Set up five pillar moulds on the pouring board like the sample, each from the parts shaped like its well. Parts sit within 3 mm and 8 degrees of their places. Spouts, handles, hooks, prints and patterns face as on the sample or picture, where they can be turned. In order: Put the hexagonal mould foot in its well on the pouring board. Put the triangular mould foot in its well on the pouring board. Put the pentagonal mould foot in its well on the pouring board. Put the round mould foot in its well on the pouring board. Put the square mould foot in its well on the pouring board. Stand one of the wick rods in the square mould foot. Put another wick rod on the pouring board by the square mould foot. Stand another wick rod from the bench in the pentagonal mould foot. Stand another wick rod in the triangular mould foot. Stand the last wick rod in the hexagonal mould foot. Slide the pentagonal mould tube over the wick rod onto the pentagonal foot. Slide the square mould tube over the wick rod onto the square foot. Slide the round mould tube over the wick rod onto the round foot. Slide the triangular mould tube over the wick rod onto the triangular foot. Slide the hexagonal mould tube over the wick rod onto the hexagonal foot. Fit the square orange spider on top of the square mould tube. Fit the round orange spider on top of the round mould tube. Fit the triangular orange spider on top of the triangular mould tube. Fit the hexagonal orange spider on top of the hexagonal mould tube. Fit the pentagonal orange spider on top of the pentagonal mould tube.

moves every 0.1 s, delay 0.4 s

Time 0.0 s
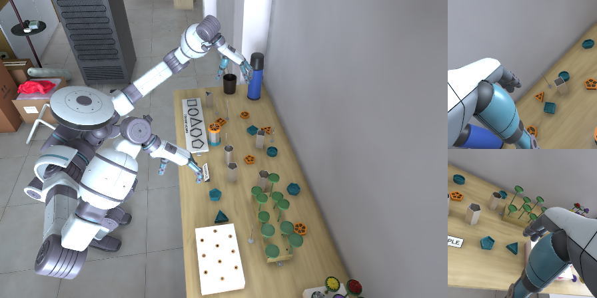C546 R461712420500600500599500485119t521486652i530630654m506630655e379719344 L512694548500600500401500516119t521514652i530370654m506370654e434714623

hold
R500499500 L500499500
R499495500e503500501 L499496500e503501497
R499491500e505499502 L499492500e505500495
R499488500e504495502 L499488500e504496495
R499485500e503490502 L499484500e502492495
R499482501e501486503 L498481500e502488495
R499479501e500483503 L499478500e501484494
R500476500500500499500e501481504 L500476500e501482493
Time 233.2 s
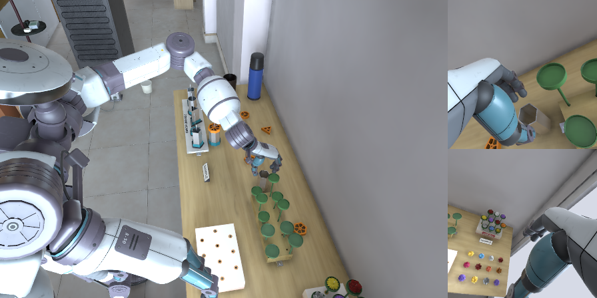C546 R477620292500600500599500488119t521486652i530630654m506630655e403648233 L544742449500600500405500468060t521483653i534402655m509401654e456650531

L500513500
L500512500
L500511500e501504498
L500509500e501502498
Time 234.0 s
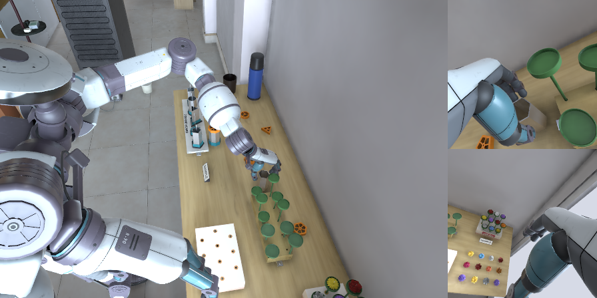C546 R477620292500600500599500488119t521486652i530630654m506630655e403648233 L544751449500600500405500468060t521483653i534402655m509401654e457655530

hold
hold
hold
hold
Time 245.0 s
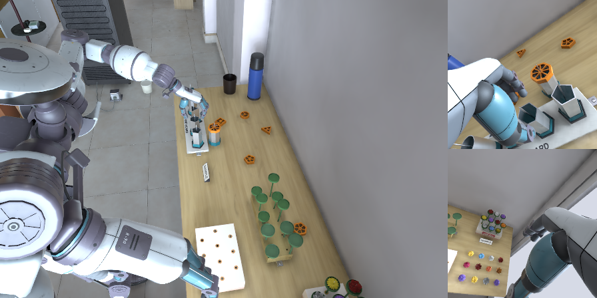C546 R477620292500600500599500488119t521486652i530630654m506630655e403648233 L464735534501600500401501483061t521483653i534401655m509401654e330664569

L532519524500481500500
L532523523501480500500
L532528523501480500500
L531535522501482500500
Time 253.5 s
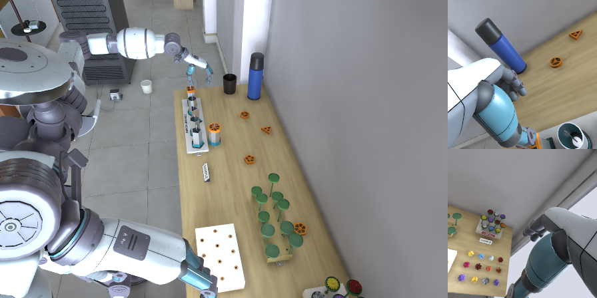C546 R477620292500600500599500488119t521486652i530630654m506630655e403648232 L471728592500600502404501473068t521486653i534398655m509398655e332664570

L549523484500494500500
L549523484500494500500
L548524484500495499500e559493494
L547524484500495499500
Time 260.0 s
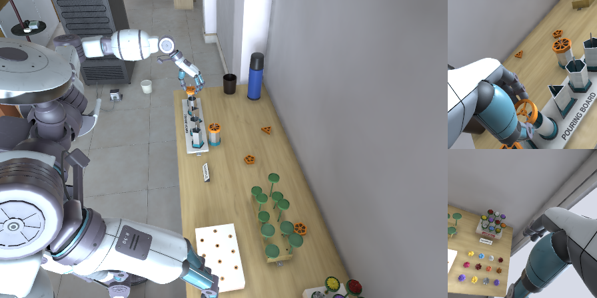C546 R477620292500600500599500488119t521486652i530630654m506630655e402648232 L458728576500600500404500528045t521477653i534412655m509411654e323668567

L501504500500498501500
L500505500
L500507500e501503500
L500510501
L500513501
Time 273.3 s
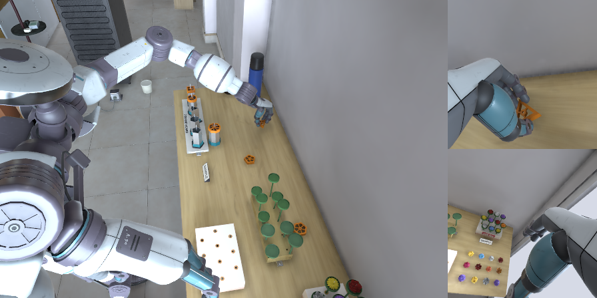C546 R477620292500600500599500488119t521486652i530630654m506630655e403648233 L549754543500600501424501435031t522470653i534418655m509419655e428655555

L449479507499510501500e438499518
L448480508500510501500e439502514
L447482508500510501500
L449480508499510501500
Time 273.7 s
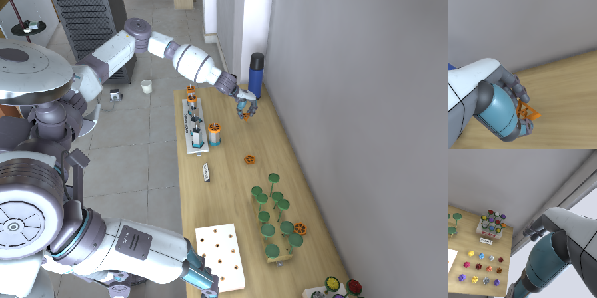C546 R477620292500600500599500488119t521486652i530630654m506630655e403648233 L527745546501600500416501446031t522470653i534418655m509419655e404651567

L448480508499510501500
L449480508499510501500
L448480507499510501500
L448481507500510501500e437521491
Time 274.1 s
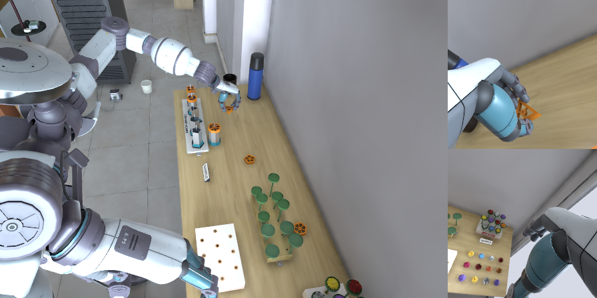C546 R477620292500600500599500488119t521486652i530630654m506630655e402648232 L505736550501600501409501459031t522470653i534418655m509419655e377652574

L448485508500510500500
L450491507499510500500
L459499507499508501500
L473510505499505501500
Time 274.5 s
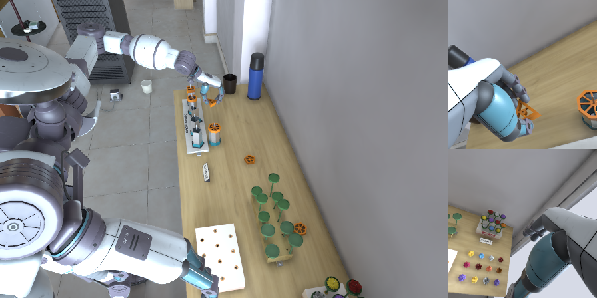C546 R477620292500600500599500488119t521486652i530630654m506630655e402648232 L484728552500600500404500472031t522470653i534418655m509419655e350658574

L487513502
L496508501500501501500
hold
hold
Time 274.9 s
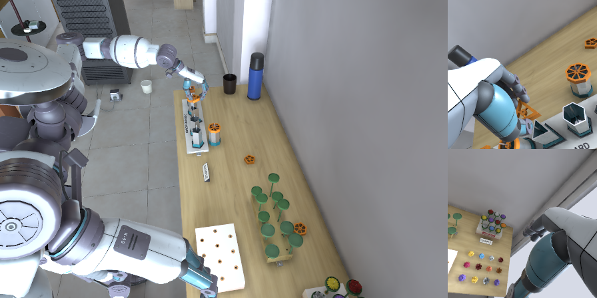C546 R477620292500600500599500488119t521486652i530630654m506630655e403648233 L465725555501600500401501484031t522470653i534418655m508419655e326666568

hold
L498502500499499500500
L497503500498499499500
L498504500
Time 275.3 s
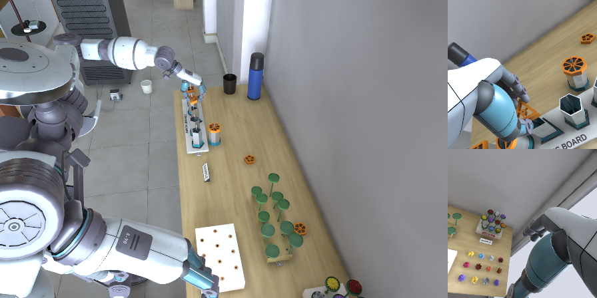C546 R478620292500600500599500488119t521486652i530630654m506630655e403648233 L463728556500600500401500486031t522470653i534418655m508419655e323667567

L499505500
L499507500e499504499
L500509500
L500513500
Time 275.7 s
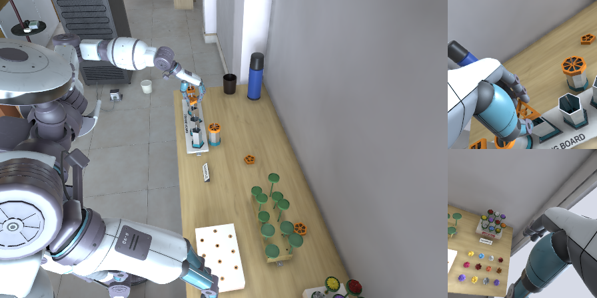C546 R477620292500600500599500488119t521486652i530630654m506630655e403648233 L462729555501600498401501485031t522470653i534418655m508419655e322667567

L500517500
L500517500
L500516499
L500513500
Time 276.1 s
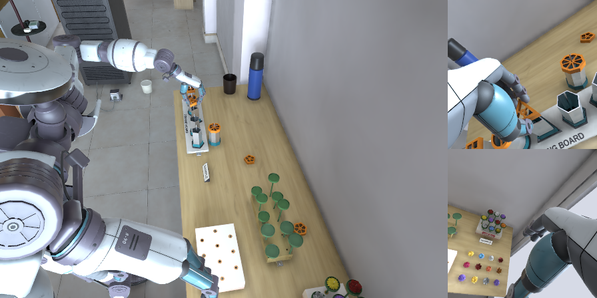C546 R477620292500600500599500488119t521486652i530630654m506630655e403648233 L462732555501600498401501485031t522470653i534418655m508419655e322668566

L500510500
hold
L500502500
hold
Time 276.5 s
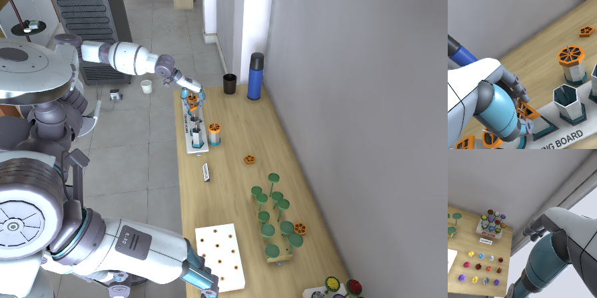C546 R477620292500600500599500488119t521486652i530630654m506630655e403648233 L462739555501600498401501485031t522470653i534418655m508419655e322667567

hold
Lt501493499i499504499m500503499
L499501500t500498500i500501500m500501500
L499502500t500501500i500499500m500499500
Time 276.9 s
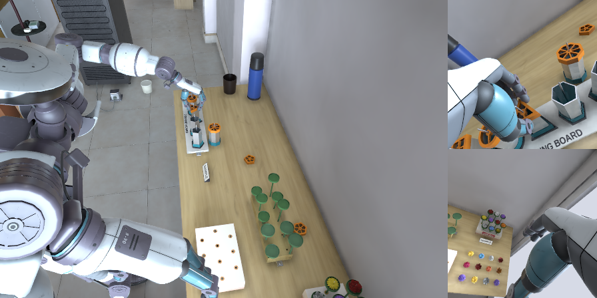C546 R477620292500600500599500488119t521486652i530630654m506630655e403648233 L462741555501600498401501485031t522470653i534418655m508419655e323667567

L499503500
Lt500501500i500499500m500499500
L500503501t500501500i500499500m500499500
L500503501t500503500i499497500m500496500
L500503500t500507500i499491500m501490500
Lt500510500i499486499m501486500
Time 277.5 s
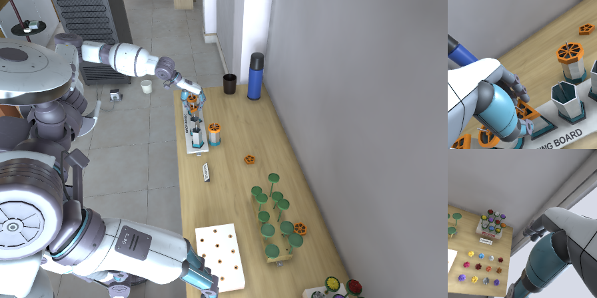C546 R477620292500600500599500488119t521486652i530630654m506630655e403648233 L462741555501600498401501485033t522471653i535417655m508418655e323667567

Lt500511500i500487499m501487500
L500500500t500507500i500493500m500493500
Lt500502500e499505499
hold
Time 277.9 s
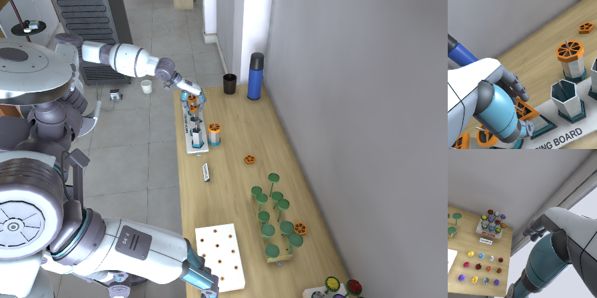C546 R477620292500600500599500488119t521486652i530630654m506630655e403648233 L462743555501600498401501485041t522474653i534413655m508413655e323667567

Li500501500
L501498500t500501500i500499500m500498500
L500490500t500503500i500497500m500497500
L500478500m500497500
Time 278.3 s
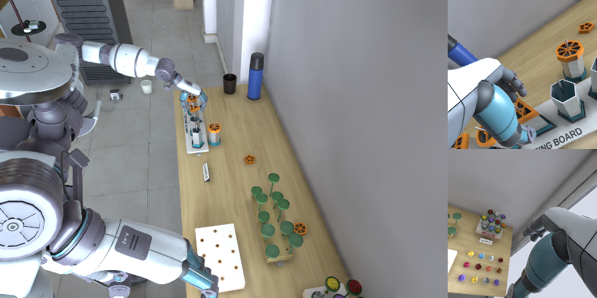C546 R477620292500600500599500488119t521486652i530630654m506630655e403648233 L462743555501600498401501485063t521484653i534400655m509401655e323667567

L501465499
L504457494500501500500e501502500
L513461481500505500500
L523472469500509500500
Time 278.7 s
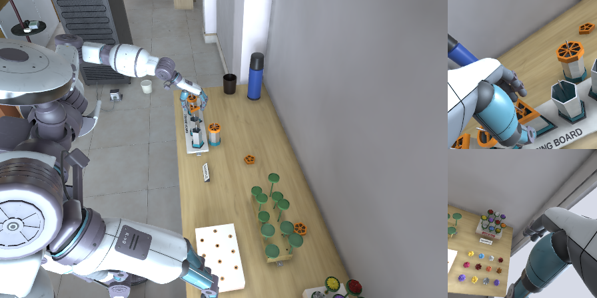C546 R477620292500600500599500488119t521486652i530630654m506630655e403648233 L462741555501600498401501485064t521484653i534400655m509400655e323668567

L530484460500511501500
L532492456500512501500
L533495455500512500500
L532497456500512499500
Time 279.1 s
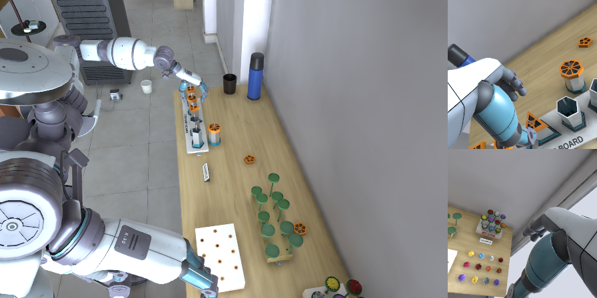C546 R477620292500600500599500488119t521486652i530630654m506630655e403648233 L464725552502600498401501488067t521486653i534398655m509398655e323668567

L531498456500512499500
L531499456500512500500
L532498455500512500500e553482503
L533498455499512500500e554481499
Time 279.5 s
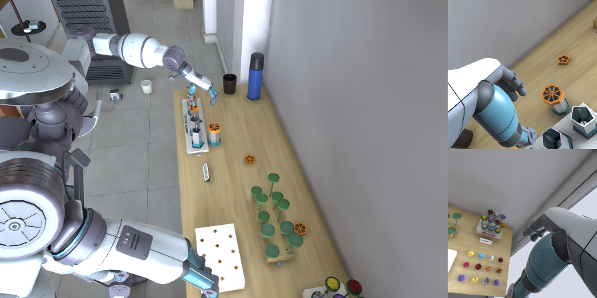C546 R478620292500600500599500488119t521486652i530630654m506630655e403648233 L477720534500600499400500505068t521486653i534398655m509398655e341660572

L533497456499512499500e553482496
L531499456500512500500e553484494
L531498456500512500500e555485490
L531498456500512500500e553486488
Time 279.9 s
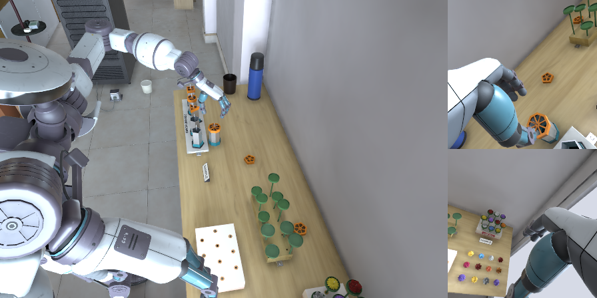C546 R477620292500600500599500488119t521486652i530630654m506630655e403648233 L490720515500600499403500522068t521486653i534398655m509398655e363654574

L533497455499512499500e554487484
L532499455500512499500
L532498456500512499500
L532497456500512499500e549493478
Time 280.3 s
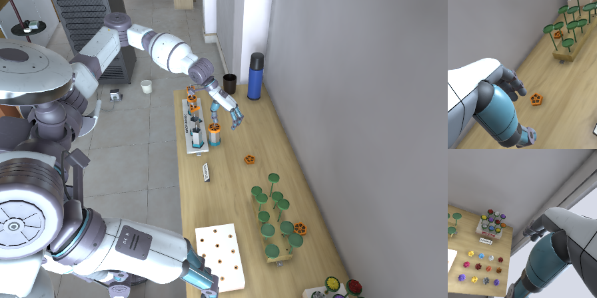C546 R477620292500600500599500488119t521486652i530630654m506630655e403648233 L504719497499600499408500539068t521486653i534398655m509398655e387646572

L531499456500512500500e549494475
L532498455500512500500e548497473
L532497455499512499500e546499471
L531499455499511499500e544501469
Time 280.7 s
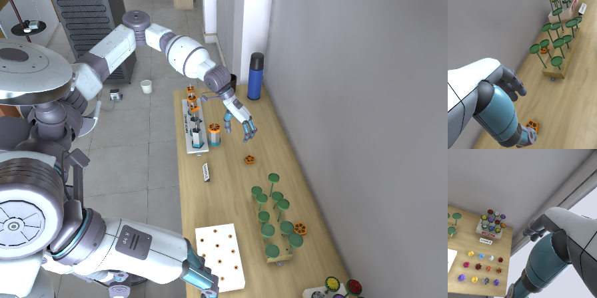C546 R477620292500600500599500488119t521486652i530630654m506630655e403648233 L518718478500600499417500555068t521486653i534398655m509398655e409642564

L532497456500511499500e543503467
L532498456500512500500e542507465
L531500456500512500500e541510463
L532497455500512499500e538510461
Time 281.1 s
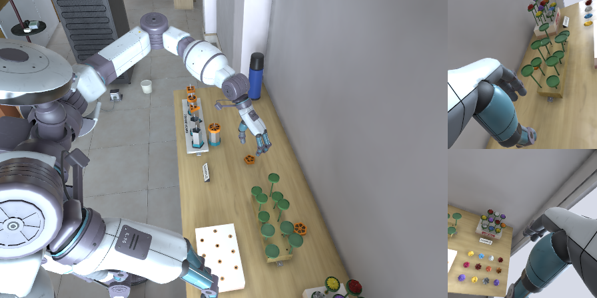C546 R477620292500600500599500488119t521486652i530630654m506630655e403648233 L531718459499600499428500569068t521486653i534398655m509398655e430640553

L532499455500512499500e537512458
L532499455500512499500e536513455
L531499455500512499500e534513453
L532499455500511499500e532513449
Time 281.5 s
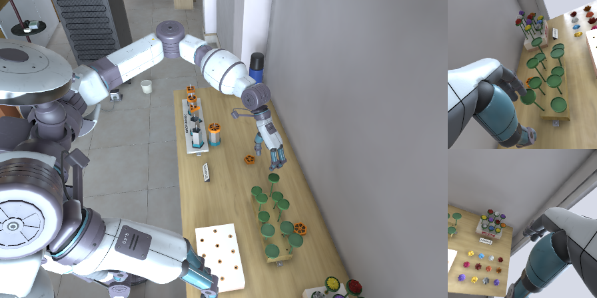C546 R477620292500600500599500488119t521486652i530630654m506630655e403648233 L545717440499600499441500581068t521486653i534398655m509398655e449642538

L532501456500511499500e531515445
L532504456500512499500e528516441
L529516459500511499500e525521439
L526524463500509499500e519523442
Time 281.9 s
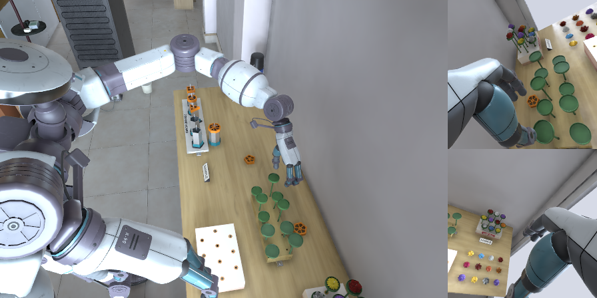C546 R477620292500600500599500488119t521486652i530630654m506630655e403648233 L558716421499600500457500590068t521486653i534398655m509398655e465648518

L519537474501507499500e512527453
L511549484501504499500e507530467
L506553494e502530482
L502554500500500499500e499530489
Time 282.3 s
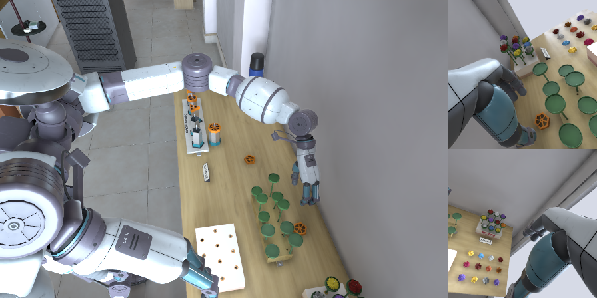C546 R477620292500600500599500488119t521486652i530630654m506630655e403648233 L571719402499600499473501596068t521486653i534398655m509398655e477655493

L499553502e497529491
L499548501e497526491
L500538499
L500529499
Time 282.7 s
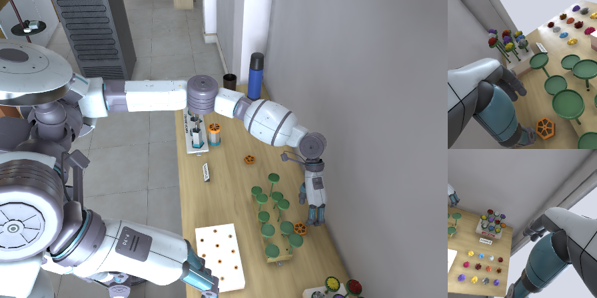C546 R477620291500600500599500488119t521486652i530630654m506630655e403648233 L577737394499600500480500598068t521486653i534398655m509398655e480667477

L501513500
hold
hold
L499500500
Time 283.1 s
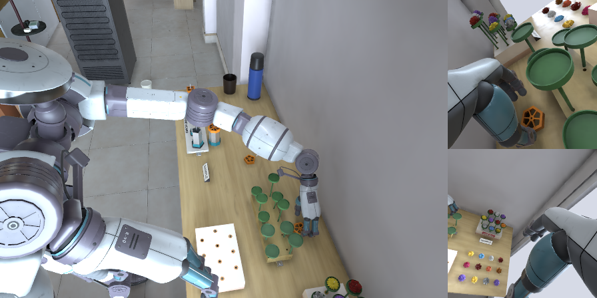C546 R477620292500600500599500488119t521486652i530630654m506630655e403648233 L577757394499600500480500598068t521486653i534398655m509398655e479679473

hold
L500503500
L501505501
L500507501
